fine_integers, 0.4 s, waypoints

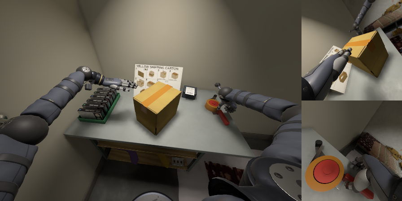R 457 -717 844, 14 -3 -99, -23 -97 0, 44, tips 15 17 124, 21 76 125, 4 76 125, -12 76 121, -28 78 109. L 655 -20 1008, -1 -28 -96, 5 96 -28, 30, tips 55 -104 74, 27 -144 97, 5 -153 102, -18 -145 98, -40 -125 83. Base. Head -19 41. Camera 130 -28 1397, 71 -24 -66, -33 -95 0
45681,-71732,84448,30989,-3633,2248,4435,1481,1699,12413,2052,7633,12498,415,7635,12497,-1241,7643,12129,-2794,7840,10878,65485,-2042,100751,-862,-31048,4374,2977,5549,-10364,7428,2702,-14364,9680,462,-15319,10242,-1796,-14490,9758,-3982,-12452,8350,0,0,0,-3316,7221

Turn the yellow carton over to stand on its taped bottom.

45641,-71708,87353,30997,-3622,2243,4417,1498,1709,12416,2049,7732,12546,366,7577,12509,-1237,7651,12125,-2854,7907,10918,65464,-2009,100772,-853,-31072,4352,2973,5558,-10389,7497,2710,-14360,9686,451,-15309,10270,-1790,-14472,9775,-3978,-12420,8418,4,0,5,-3278,7233
